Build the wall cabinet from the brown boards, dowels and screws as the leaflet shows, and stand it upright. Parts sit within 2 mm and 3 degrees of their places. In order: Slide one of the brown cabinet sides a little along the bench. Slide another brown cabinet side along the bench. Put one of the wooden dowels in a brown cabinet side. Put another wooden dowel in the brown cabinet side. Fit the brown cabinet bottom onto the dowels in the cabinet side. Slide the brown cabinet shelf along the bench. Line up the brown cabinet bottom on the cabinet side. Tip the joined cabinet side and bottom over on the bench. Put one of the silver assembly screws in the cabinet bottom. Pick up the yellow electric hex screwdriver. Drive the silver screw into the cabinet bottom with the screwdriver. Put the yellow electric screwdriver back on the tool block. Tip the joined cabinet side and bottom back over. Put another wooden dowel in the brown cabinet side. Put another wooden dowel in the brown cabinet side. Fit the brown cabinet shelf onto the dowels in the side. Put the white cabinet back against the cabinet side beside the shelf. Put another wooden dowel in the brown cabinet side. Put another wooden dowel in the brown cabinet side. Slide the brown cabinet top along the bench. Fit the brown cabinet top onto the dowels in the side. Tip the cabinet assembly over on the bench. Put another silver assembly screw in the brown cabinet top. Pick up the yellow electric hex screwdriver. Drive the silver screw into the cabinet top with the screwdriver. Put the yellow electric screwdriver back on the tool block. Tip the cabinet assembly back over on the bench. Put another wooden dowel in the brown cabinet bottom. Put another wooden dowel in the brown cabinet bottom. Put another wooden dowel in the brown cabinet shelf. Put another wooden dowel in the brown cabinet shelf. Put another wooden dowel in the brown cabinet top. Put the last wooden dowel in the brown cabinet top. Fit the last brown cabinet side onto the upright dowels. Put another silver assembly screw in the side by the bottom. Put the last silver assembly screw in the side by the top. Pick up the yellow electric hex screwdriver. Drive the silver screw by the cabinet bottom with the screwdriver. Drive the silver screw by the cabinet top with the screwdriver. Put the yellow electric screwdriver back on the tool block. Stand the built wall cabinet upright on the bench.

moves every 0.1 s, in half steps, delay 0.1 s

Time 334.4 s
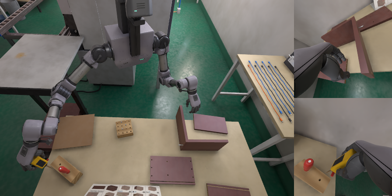C553 R367706302497600502457501410035t516522624i523572626m505572625r487567622l468566609e371685401 L589731406498600506461494592036t515479625i523428625m505427625r487427621l466427609e548729481

hold
hold
R513484485495504493500 L501492474496508499500
R529472469490510487500t506556467r501492497 L502484447491516498500
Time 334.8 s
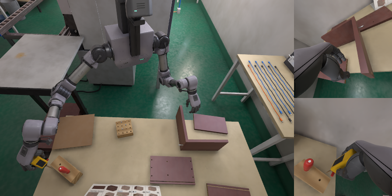C553 R368706301498600501456500410035t516522624i523572626m505572625r487568622l468566609e372685400 L589731404499600505463495593036t515479625i523428625m505427625r487427621l466427609e548729480

R543470455487518481500 L504478420489518501500
R549476455490522478500 L502478408489518504500
R552486460495524475500 L500478403493518505500
R552496466502524473500 L500478403496516505500
